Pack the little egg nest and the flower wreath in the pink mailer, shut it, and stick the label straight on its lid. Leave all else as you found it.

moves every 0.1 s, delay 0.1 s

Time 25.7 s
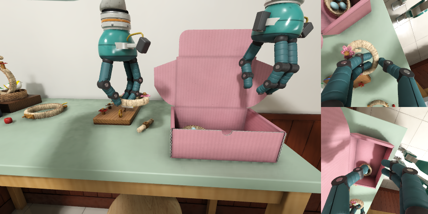C519 R553513333488599501523504403028t500478645i512523647m488523647e605470276 L480523338500600500438500422013t500516645i512486646m488486646e413473298 E505519

R545469516498513506500i500495500m500495500 L556491494500510500500e548493509
R541470522498513505500t500501500i500499500m500499500 L557495495500511499500e550493506
R533475529498511505500t500505498i500496499m500496499 L558499497500511499500e553495503
R522482534499510505500t500502500i500499500m500499500 L558503498500510500500
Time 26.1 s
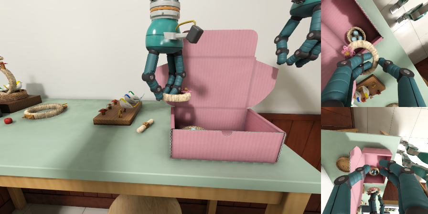C519 R572500341479598501504502400019t500482645i512518647m488519647e610464272 L505520335500600499426500433013t500516645i512486646m488487646e435470302 E505519

R510492534499509503500t500499500m500499500 L557504499501510500500
R502498529499507502500 L555503500501510499500
R499501517 L550504499500509499500
L540504499501507500500
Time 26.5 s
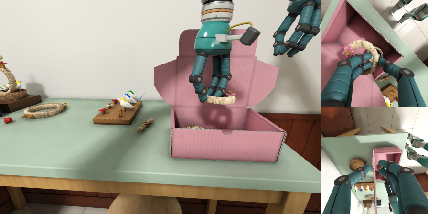C519 R576496354474597502493500400018t500482645i512517646m488517646e599460280 L530522334500600499417500445012t500516645i512486646m488487646e461469299 E505519

L522502500501504500500
hold
L499500501
L499500501
